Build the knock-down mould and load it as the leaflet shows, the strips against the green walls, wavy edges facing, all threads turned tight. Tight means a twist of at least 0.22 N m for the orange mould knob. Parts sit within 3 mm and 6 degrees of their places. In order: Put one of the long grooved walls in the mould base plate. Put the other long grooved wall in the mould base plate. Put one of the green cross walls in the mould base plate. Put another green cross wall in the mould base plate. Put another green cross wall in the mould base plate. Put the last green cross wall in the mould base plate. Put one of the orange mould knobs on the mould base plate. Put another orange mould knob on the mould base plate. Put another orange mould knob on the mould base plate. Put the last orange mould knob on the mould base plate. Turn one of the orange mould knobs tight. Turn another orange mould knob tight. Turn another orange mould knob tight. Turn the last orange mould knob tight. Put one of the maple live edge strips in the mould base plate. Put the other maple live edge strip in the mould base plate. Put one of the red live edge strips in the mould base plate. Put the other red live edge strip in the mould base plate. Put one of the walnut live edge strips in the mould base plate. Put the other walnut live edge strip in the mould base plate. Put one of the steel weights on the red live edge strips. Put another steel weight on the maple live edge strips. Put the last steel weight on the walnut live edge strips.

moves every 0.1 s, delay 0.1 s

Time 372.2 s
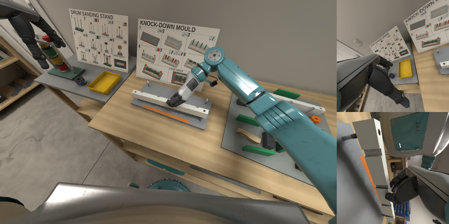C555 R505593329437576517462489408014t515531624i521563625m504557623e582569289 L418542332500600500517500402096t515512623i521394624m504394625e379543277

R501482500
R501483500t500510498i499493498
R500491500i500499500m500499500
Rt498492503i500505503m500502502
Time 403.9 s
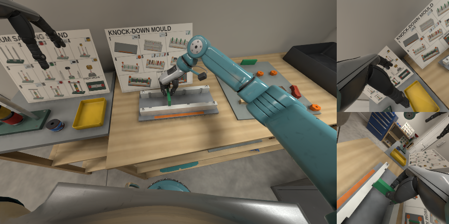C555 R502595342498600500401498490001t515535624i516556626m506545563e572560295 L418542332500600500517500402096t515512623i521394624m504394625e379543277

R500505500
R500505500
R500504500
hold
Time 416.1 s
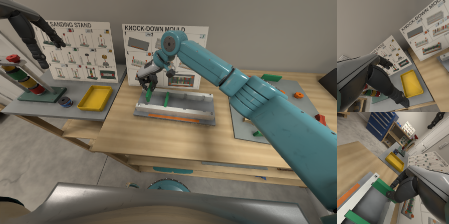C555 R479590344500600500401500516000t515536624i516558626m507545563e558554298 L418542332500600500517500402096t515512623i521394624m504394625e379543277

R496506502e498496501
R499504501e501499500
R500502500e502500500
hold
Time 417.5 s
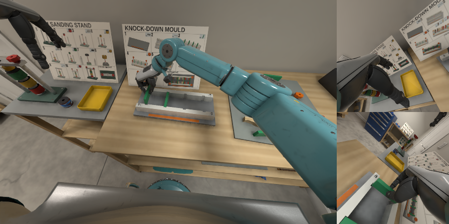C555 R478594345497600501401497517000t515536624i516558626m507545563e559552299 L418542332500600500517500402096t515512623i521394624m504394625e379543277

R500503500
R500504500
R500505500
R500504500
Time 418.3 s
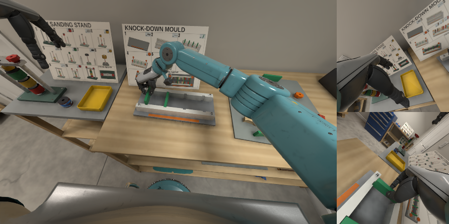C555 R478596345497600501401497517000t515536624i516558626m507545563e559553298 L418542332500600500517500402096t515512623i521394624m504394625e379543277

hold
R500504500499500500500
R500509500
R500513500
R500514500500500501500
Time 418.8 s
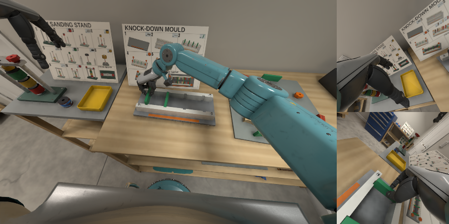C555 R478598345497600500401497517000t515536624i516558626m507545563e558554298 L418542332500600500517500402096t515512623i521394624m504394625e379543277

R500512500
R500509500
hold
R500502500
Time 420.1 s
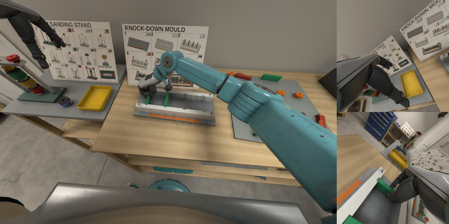C555 R477603345496600500401497517003t515534624i516560626m507545563e558557297 L418542332500600500517500402096t515512623i521394624m504394625e379543277

R500494500t500494500i500507500m500499505
R500488500i500505500m500499504
R500485500m500498505
R502484501500501500500m500498504
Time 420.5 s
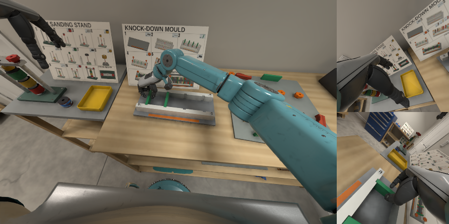C555 R477601344496600500401496517012t515528624i515566626m507544567e558556298 L418542332500600500517500402096t515512623i521394624m504394625e379543277

R511487502500503500500m500499504
R522489503500505500500
R534493504500508500500m500501502e533497500
R542496505500511499500e541498497
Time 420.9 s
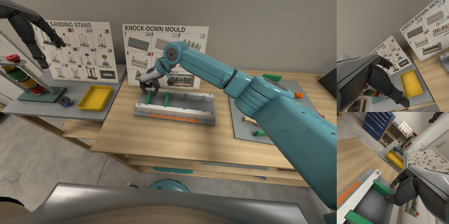C555 R482595345497600500402497521012t515527624i515567626m507542572e563554298 L418542332500600500517500402096t515512623i521394624m504394625e379543277

R551499507499515499500m500501502e546500493
R557500508499518500500e550501488
R563500508499521500500e551500484
R565500508500523499500e549498480
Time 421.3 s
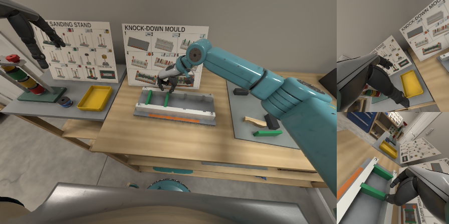C555 R503594348497600501409497541012t515527624i515567626m507543574e583554295 L418541332500600500517500402096t515512623i521394624m504394625e379543277

R566500509500525499500e546497478
R566500509499527500500
R566500509499528500500
R566500509499528499500
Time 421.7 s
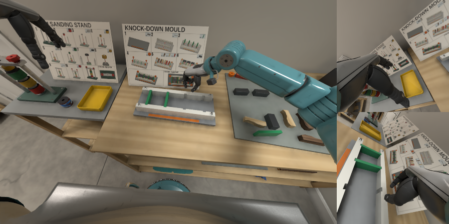C555 R531594351498600501430498571013t515527624i515567626m507543574e602553286 L418541332500600500517500402096t515512623i521394624m504394625e379543277

R566500509500529499500
R566500509500529499500
R567500509499529499500e520493481
R567500510499528499500e516492484
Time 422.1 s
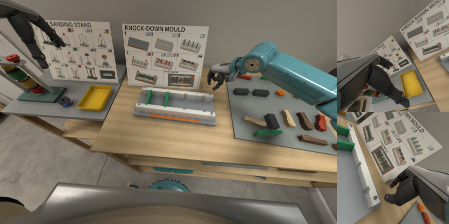C555 R559594355499600502465498594013t515527624i515567626m507543574e615552276 L418541332500600500517500402096t515512623i521394624m504394625e379543277

R566499510500527499500e513493486
R566500509500527499500
R566500509499526499500
R564500509499524500500
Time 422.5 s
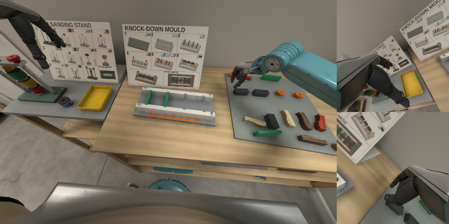C555 R588594359500600501506499600013t515527624i515567626m507543574e621550269 L418542332500600500517500402096t515512623i521394624m504394625e379543277

R560499509500520500500
R554500507500517499500
R546500506500514499500
R538500505500511499500
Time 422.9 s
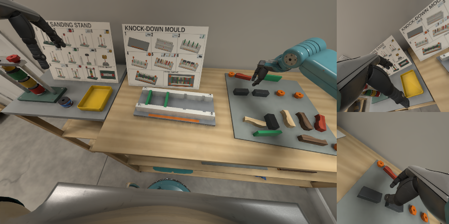C555 R614594362500600500536500593013t515527624i515567626m507543574e622549268 L418542332500600500517500402096t515512623i521394624m504394625e379543277

R529500505500507499500e499495503
R522500503500505499500
R513499502
R504499501501501500500
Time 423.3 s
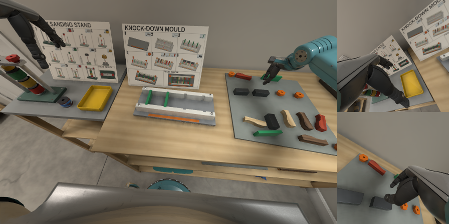C555 R627594364500600499547501588013t515527624i515567626m507543574e621547269 L418541332500600500517500402096t515512623i521394624m504394625e379543277

hold
hold
hold
B499495503
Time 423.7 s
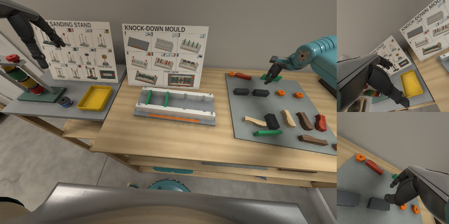C555 R628593364500600500548500588013t515527624i515567626m507543574e621547269 L418541332500600500517500402096t515512623i521394624m504394625e379543277

B498484508
R501501499 B498472513
B497461518
B496452523
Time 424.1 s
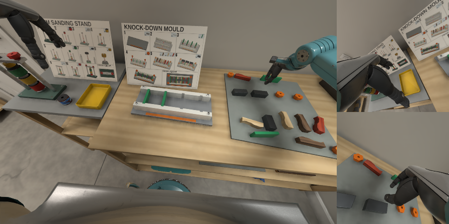C555 R628593364501600500548500588013t515527624i515567626m507543574e620547269 L418541332500600500517500402096t515512623i521394624m504394625e377543278

B495445527
B495440530
B495437531
B495436531
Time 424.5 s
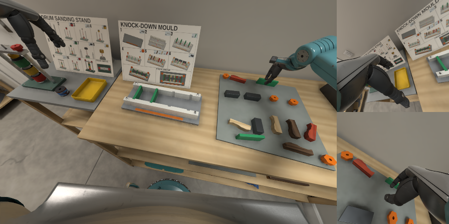C555 R628593364500600500548500588013t515527624i515567626m507543574e618547269 L418541332500600500517500402096t515512623i521394624m504394625e376543279

B495437531
B496440529
B496445527
B496453523
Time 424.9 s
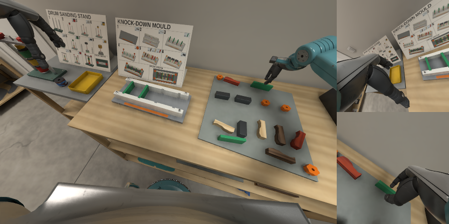C555 R628594364500600500548500588013t515527624i515567626m507543574e618547269 L417541332500600500517500402096t515512623i521394624m504394625e376543279

B496462519
B497472514
B499483508
B500494503
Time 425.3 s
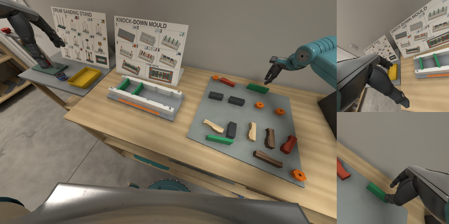C555 R628594364500600500548500588013t515527624i515567626m507543574e620547269 L417541332500600500517500402096t515512623i521394624m504394625e378543277

hold
hold
hold
hold
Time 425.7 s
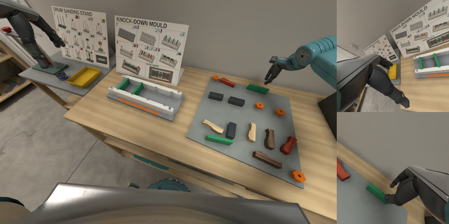C555 R628593364500600500548500588013t515527624i515567626m507543574e621547269 L418541332500600500517500402096t515512623i521394624m504394625e379543277

hold
hold
R498509501
R497519502
R497524502
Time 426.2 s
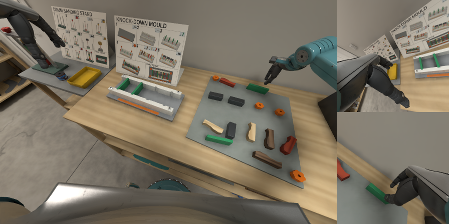C555 R628595364500600500548500588013t515527624i515567626m507543574e621548270 L418541332500600500517500402096t515512623i521394624m504394625e379543277

R498523502500499500500
R499520501
R500515500
R500509500
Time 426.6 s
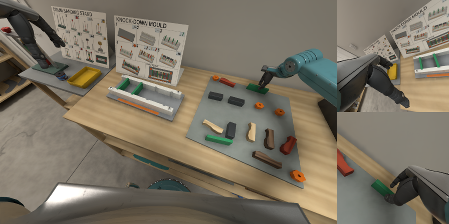C555 R627604365500600500547500588013t515527624i515567626m507543574e619552270 L418541332500600500517500402096t515512623i521394624m504394625e379543277

hold
hold
hold
Rt500504500i500494500
hold
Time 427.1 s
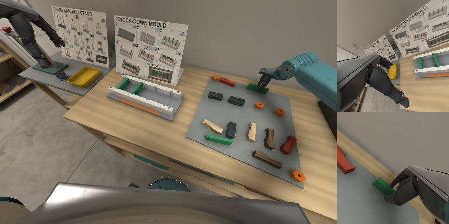C555 R627607365500600500547500588012t515527624i515567626m507543574e619553270 L418541332500600500517500402096t515512623i521394624m504394625e379543277

Ri500494500
Rt500503500i501494499
Rt500503501i501494500
Rt500503500i501495500
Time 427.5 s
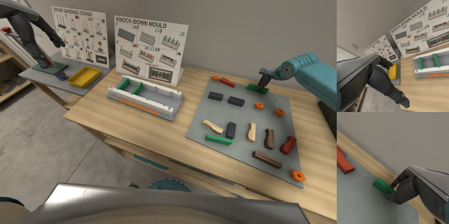C555 R627607365500600500547500588004t515532624i516558625m507543574e619553270 L418541332500600500517500402096t515512623i521394624m504394625e379543277

Ri499500500
Rt500505498i500495498
Rt501509497i502490496m500500497
Rt501512496i502486495
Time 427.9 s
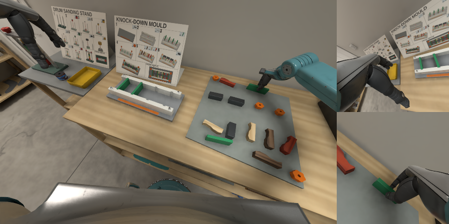C555 R627607365500600500547500588001t515534624i516557626m507543574e619553270 L418541332500600500517500402096t515512623i521394624m504394625e379543277

R500496500m500500497
R500490500t501512496m500500497
R500485500m500500497
R500484500m500500497
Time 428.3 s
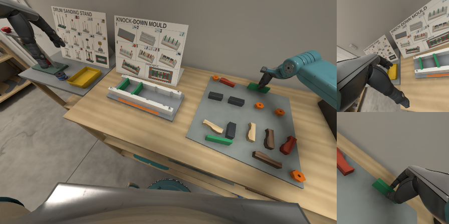C555 R627604365500600500547500588000t515534624i516556625m507543570e619552270 L418541332500600500517500402096t515512623i521394624m504394625e379543277

R499482500
R497478499500498500500m500500497
R490476498500495500500
R478478496500491500500m500500497
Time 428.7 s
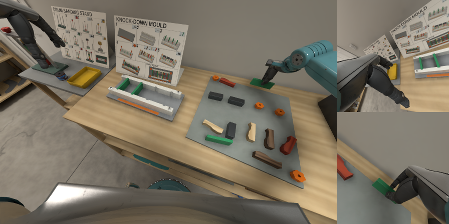C555 R626595365500600500545500589001t515534624i516556625m507544566e620549270 L418541332500600500517500402096t515512623i521394624m504394625e379543277

R464483494500488500500e505493495
R452490491500485500500e504496496
R443496489499481501500m500501498e502500497
R438499488499477501500e500502499
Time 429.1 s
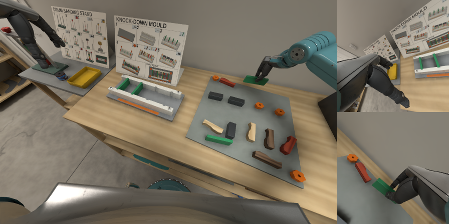C555 R609589362501600501527499596001t515534624i516556625m507544564e622547268 L418541332500600500517500402096t515512623i521394624m504394625e379543277

R435501488500475500500e497503503
R434501487500473500500e494503507
R434500488499472501500
R434500488499472501500
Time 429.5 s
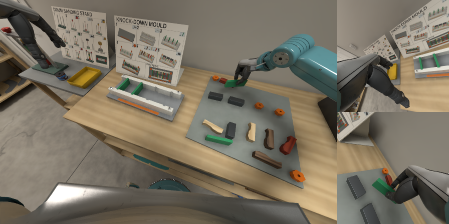C555 R582589357501600501490500600001t515534624i516556625m507545563e621548269 L418541332500600500517500402096t515512623i521394624m504394625e379543277

R434500488500472501500
R434500488500471501500
R435499488500472500500e479502522
R434499488500473500500e475501524
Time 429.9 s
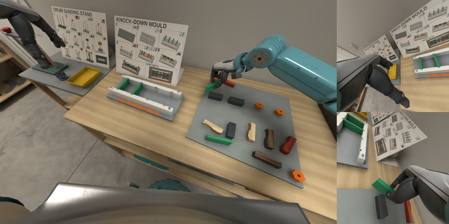C555 R554590352500600500450500587001t515534624i516556625m507545563e615550276 L418541332500600500517500402096t515512623i521394624m504394625e379543277

R435499488500474501500e470502524
R436499488500475501500e466503524
R439500488500478500500e465502523
R444501489500481500500
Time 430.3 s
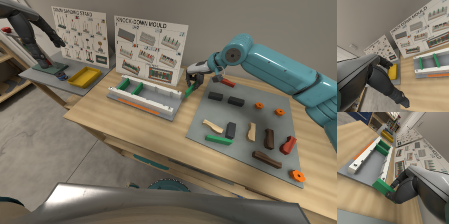C555 R526589347500600500422500562001t515534624i516556625m507545563e603551286 L418541332500600500517500402096t515512623i521394624m504394625e379543277

R451500491500485501500
R459500492500488501500
R468502494500491500500
R478505497500495500500
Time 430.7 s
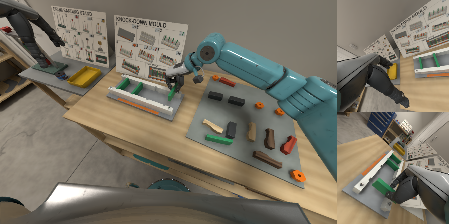C555 R506589343500600500410500544001t515534624i516556625m507545563e589552294 L418541332500600500517500402096t515512623i521394624m504394625e379543277

R487507498500497500500
R495507499
R499505500
hold
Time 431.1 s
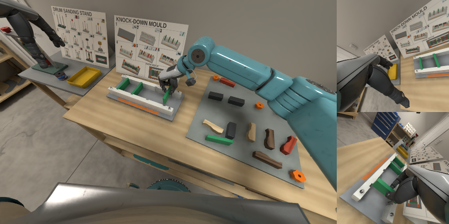C555 R501592342500600500409500541001t515534624i516556625m507545563e583553295 L418541332500600500517500402096t515512623i521394624m504394625e379543277

hold
hold
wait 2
R501503499501501502500
R501506498501502503500
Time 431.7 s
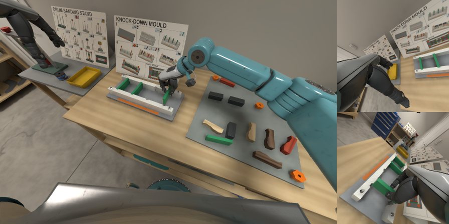C555 R501592342500600500409500541001t515534624i516556625m507545563e583553295 L418541332500600500517500402096t515512623i521394624m504394625e379543277

R501505498
R500503500500500501500
R500503500
R500503500
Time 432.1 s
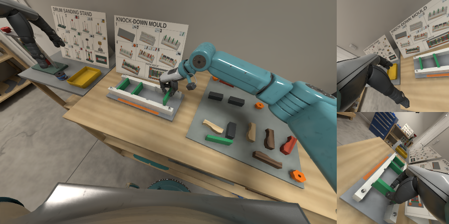C555 R502594342497600501409497542001t515534624i516556625m507545563e585555294 L418541332500600500517500402096t515512623i521394624m504394625e379543277

R500504500
R500505500
R500504500
R500502500
